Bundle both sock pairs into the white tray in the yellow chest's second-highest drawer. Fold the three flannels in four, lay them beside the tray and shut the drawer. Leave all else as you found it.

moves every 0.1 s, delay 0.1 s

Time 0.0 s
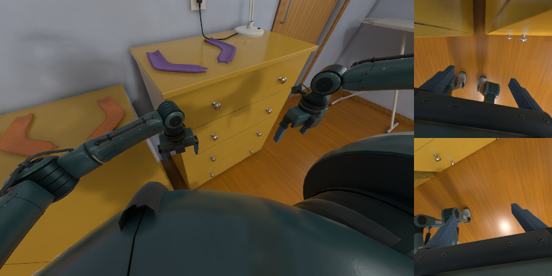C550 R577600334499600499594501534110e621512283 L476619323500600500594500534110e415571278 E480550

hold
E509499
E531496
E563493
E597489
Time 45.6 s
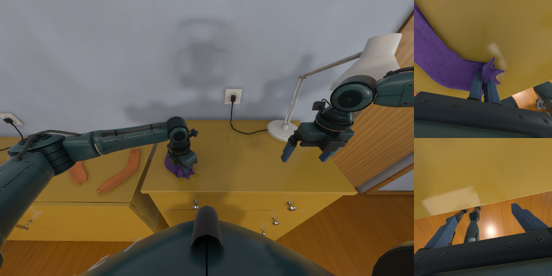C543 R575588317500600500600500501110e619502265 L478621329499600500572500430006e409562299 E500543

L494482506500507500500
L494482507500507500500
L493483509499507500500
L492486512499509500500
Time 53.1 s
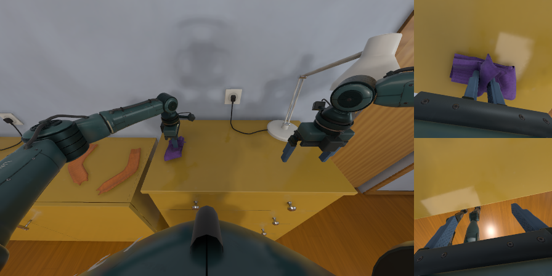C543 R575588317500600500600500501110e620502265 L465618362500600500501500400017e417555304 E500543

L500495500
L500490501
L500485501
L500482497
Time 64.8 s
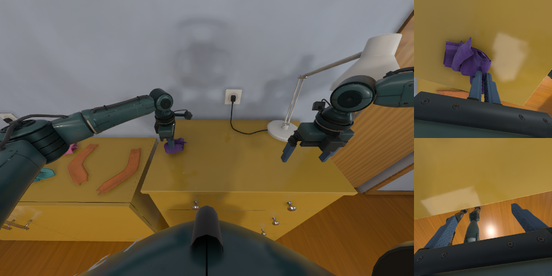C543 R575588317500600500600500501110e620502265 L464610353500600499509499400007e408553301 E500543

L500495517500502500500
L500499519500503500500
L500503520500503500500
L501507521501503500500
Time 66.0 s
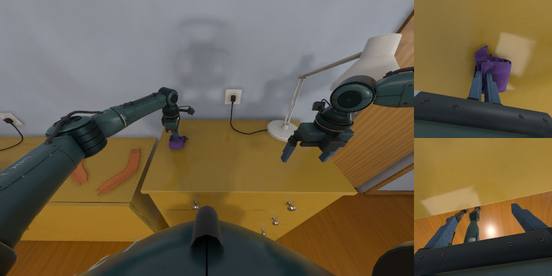C543 R575588317500600500600500501110e619502265 L464617372500600499501499400007e427555308 E500543

L500501500
hold
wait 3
L500501500500500500508
hold
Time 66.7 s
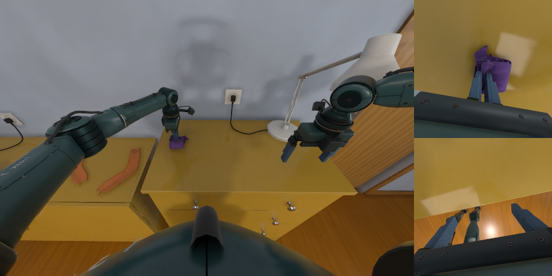C543 R575588317500600500600500501110e620502265 L464617372500600499501499400008e427555308 E500543

hold
hold
L500500500500500500515
L500498500
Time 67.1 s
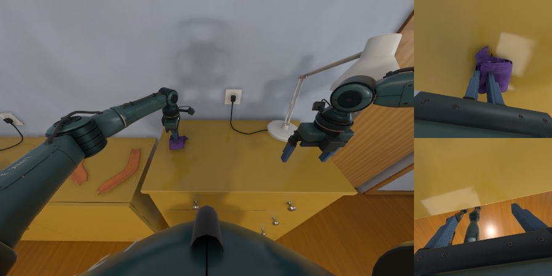C543 R575588317500600500600500501110e620502265 L464617372500600499501499400020e427555308 E500543

L500494500
L500490500501500500500
L500487500
L500485499501501500500
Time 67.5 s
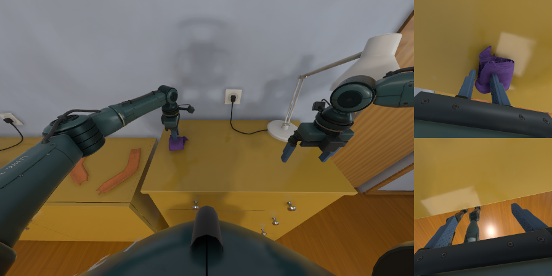C543 R575588317500600500600500501110e620502265 L464614372500600499501499400030e426554307 E500543

L501487498501501500523e494491500
L501491497
L501494495500500500540
L501497494500500500540
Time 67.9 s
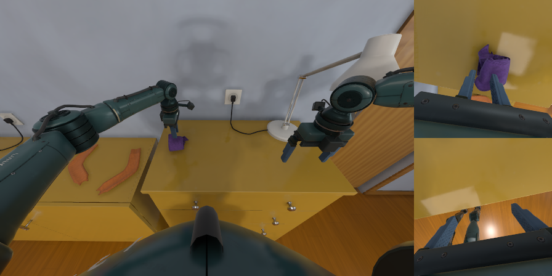C543 R575588317500600500600500501110e620502265 L464610371500600501500501400030e424551307 E500543

L500498494500500500540
L500499494500500500540
L501500495500500500540
L501500497499500500540
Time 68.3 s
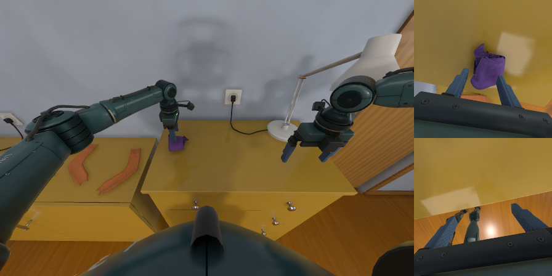C543 R575588317500600500600500501110e620502265 L464609368500600501500501400066e420551306 E500543

L500500499499500500534
hold
hold
hold
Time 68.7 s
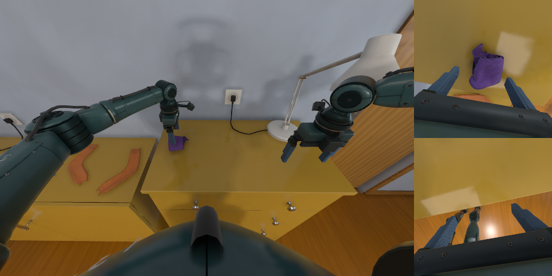C543 R575588317500600500600500501110e620502265 L464609368500600500500500400098e421551306 E500543

hold
L501511498500498500500
L501521496500496500500
L501525496500495500500
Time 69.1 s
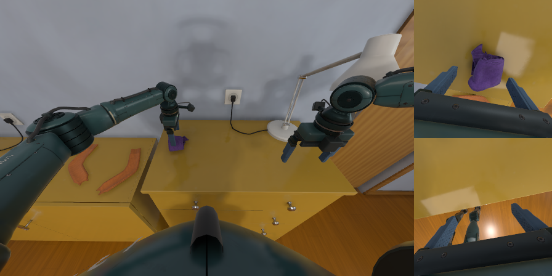C543 R575588317500600500600500501110e619502265 L465612368500600500502500400100e421552306 E500543

L501522497500495500500
L501518497
L500513498500499500500
L500508499
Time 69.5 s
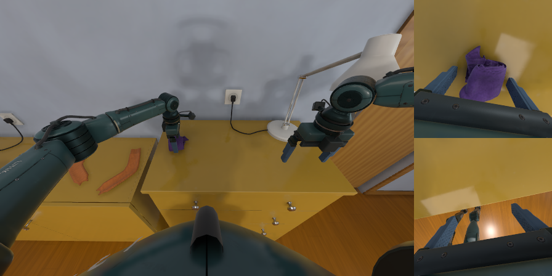C543 R575588317500600500600500501110e620502265 L465621366500600500508500400100e421557305 E500543

L500506500
L500504500
hold
hold
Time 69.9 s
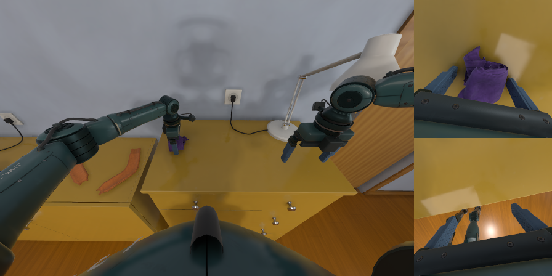C543 R575588317500600500600500501110e620502265 L465623366500600500508500400100e421558305 E500543

hold
L500499500500500500497
hold
L500500500500500500497
hold
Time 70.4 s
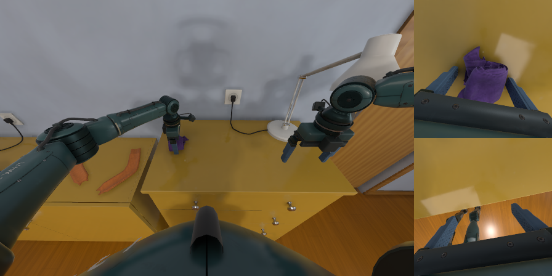C543 R575588317500600500600500501110e620502265 L465623366500600500508500400094e421558305 E500543

L500500500500500500497
hold
hold
hold
L500500500500500500497
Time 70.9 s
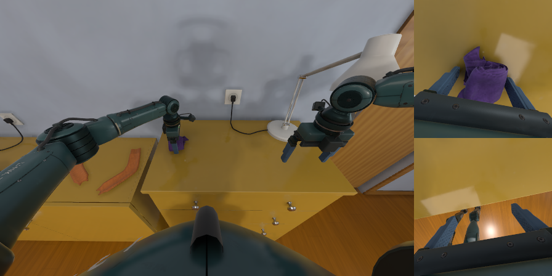C543 R575588317500600500600500501110e620502265 L465623366500600500508500400091e421558305 E500543

hold
L500500500500500500497
hold
L500500500500500500497
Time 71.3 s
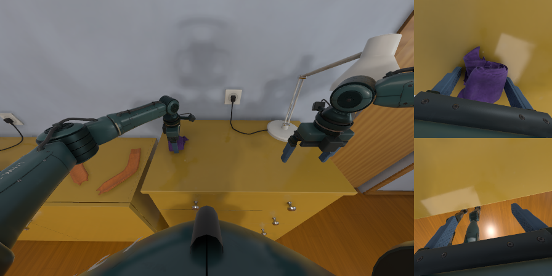C543 R575588317500600500600500501110e620502265 L465623366500600500508500400085e421558305 E500543

hold
L500500500500500500497
hold
L500500500500500500497
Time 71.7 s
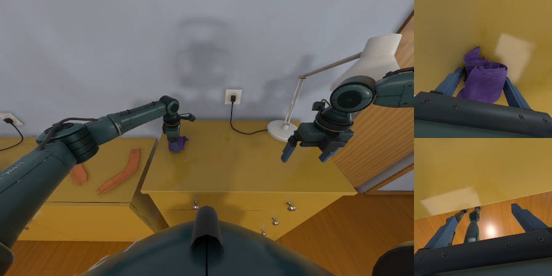C543 R575588317500600500600500501110e620502265 L465623366500600500508500400079e421558305 E500543

hold
L500500500500500500497
hold
L500500500500500500497
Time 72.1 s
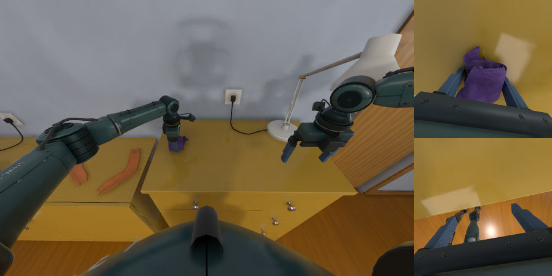C543 R575588317500600500600500501110e620502265 L465623366500600500508500400073e421558305 E500543

hold
L500500500500500500497
hold
L500500500500500500497
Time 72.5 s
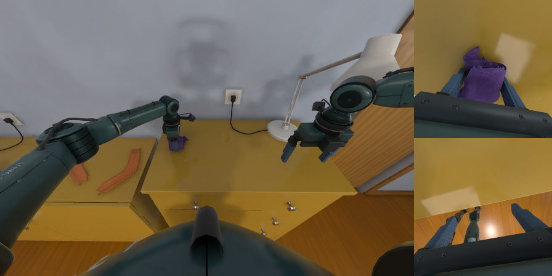C543 R575588317500600500600500501110e620502265 L465623366500600500508500400067e421558305 E500543

hold
hold
hold
L500500500500500500497
hold
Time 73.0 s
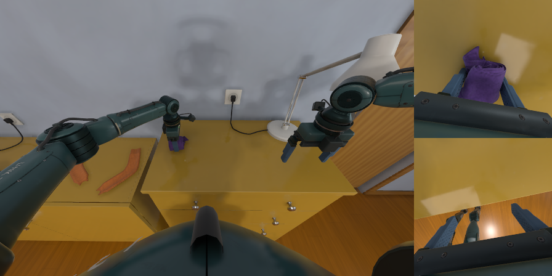C543 R575588317500600500600500501110e620502265 L465623366500600500508500400061e421558305 E500543

L500500500500500500497
hold
L500500500500500500497
hold
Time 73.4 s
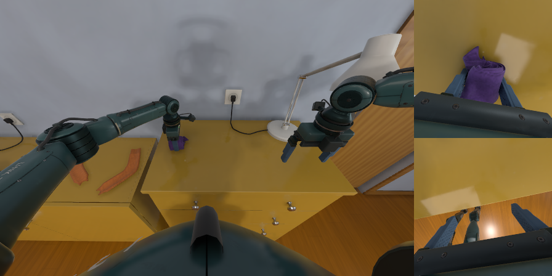C543 R575588317500600500600500501110e620502265 L465622366500600500508500400055e421558305 E500543

hold
hold
L500500500500500500497
hold
L500501500500500500497
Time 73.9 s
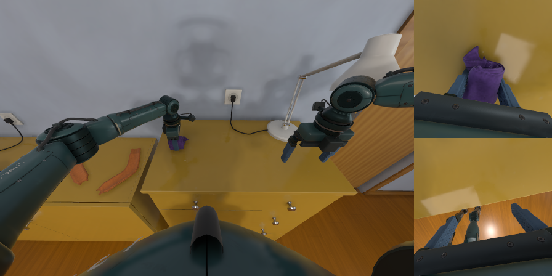C543 R575588317500600500600500501110e620502265 L465622366500600500508500400053e421558305 E500543

hold
L500500500500500500497
hold
L500500500501500500497
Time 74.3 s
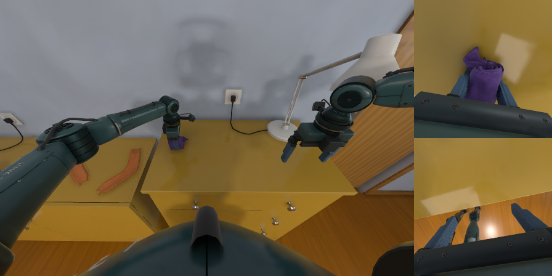C543 R575588317500600500600500501110e620502265 L465623366500600500508500400047e421558305 E500543

hold
hold
hold
L500500500499500500497
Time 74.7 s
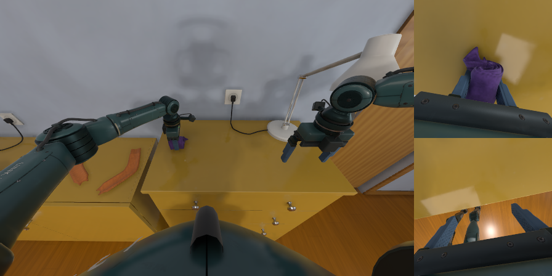C543 R575588317500600500600500501110e620502265 L465623366500600501508501400044e421558305 E500543

hold
L501500500500500500497
hold
L500500500500500500497
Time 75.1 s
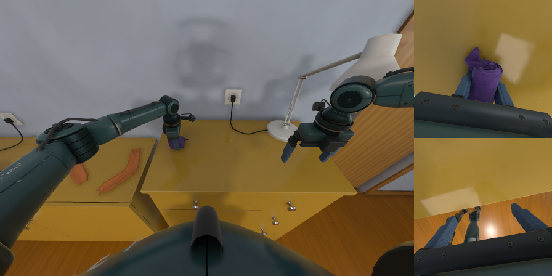C543 R575588317500600500600500501110e620502265 L465623366500600500508500400038e421558305 E500543

hold
L500500500500500500497
hold
hold
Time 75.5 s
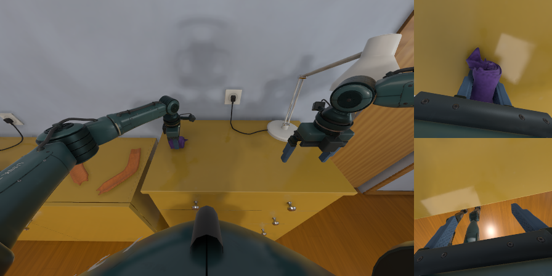C543 R575588317500600500600500501110e620502265 L465623366500600500508500400033e421558305 E500543

hold
L500500500500500500497
hold
L500500500500500500497
hold
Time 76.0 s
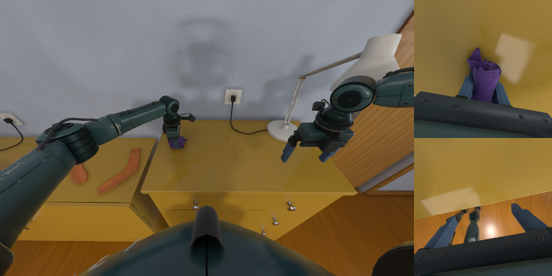C543 R575588317500600500600500501110e620502265 L465623366500600500508500400028e421558305 E500543

L500500501500500500497
hold
L500501500500500500497
hold
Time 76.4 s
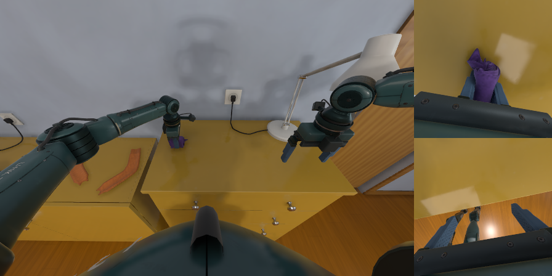C543 R575588317500600500600500501110e620502265 L465622366500600500508500400024e421558305 E500543

L500501500500500500497
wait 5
L500500500
L500500500500500500497
hold
L500501500500500500497
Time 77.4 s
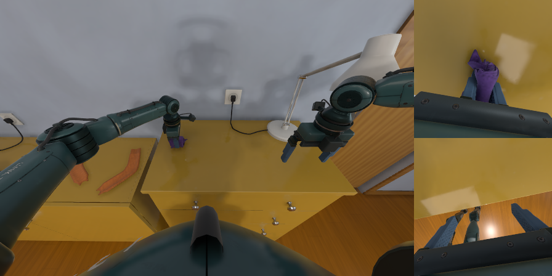C543 R575588317500600500600500501110e620502265 L465622366500600500508500400021e421558305 E500543

hold
L500501500500500500497
hold
L499500500500500500497
hold
L500501500500500500497
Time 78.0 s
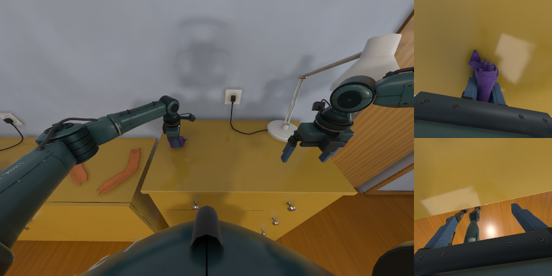C543 R575588317500600500600500501110e619502265 L465622366500600501508501400019e421558305 E500543

hold
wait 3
L500491499
L500482498
L499477498500500500497
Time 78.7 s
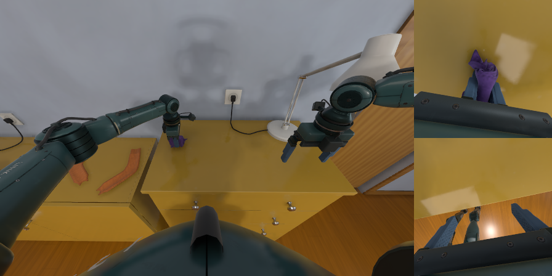C543 R575588317500600500600500501110e620502265 L465620366500600501508501400018e421558305 E500543

L499477497
L500477495
L500479490499499500500
L499481481499493500500
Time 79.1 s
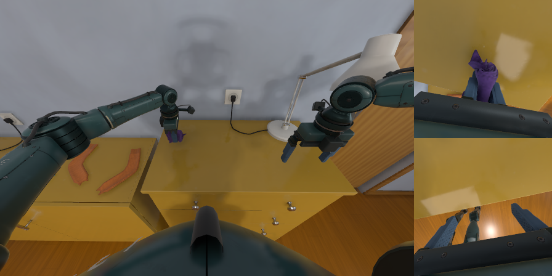C543 R575588317500600500600500501110e620502265 L465610364500600501508501400018e418554305 E500543

L500483473499488500500
L500485466500485500500e476495490
L500486462500484500497
L499486460499484500500
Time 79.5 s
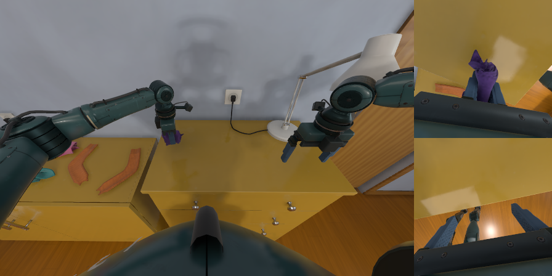C543 R575588317500600500600500501110e620502265 L465602350500600501528501404018e407551301 E500543

L499486459499485499500
L500486460499485499500
L500487463499485500497
L500492477
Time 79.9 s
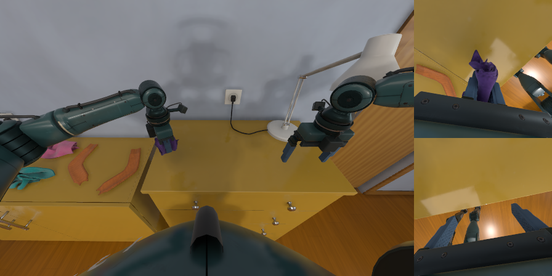C543 R575588317500600500600500501110e620502265 L465597335500600501546501411017e401551297 E500543

L500497491499497500500
hold
hold
hold
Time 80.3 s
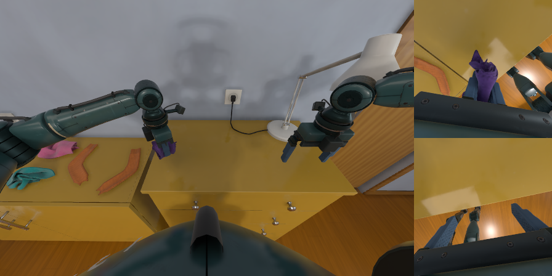C543 R575588317500600500600500501110e620502264 L464595331500600500550500414017e398550295 E500543

hold
hold
hold
L500500500500499500500
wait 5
B498500500
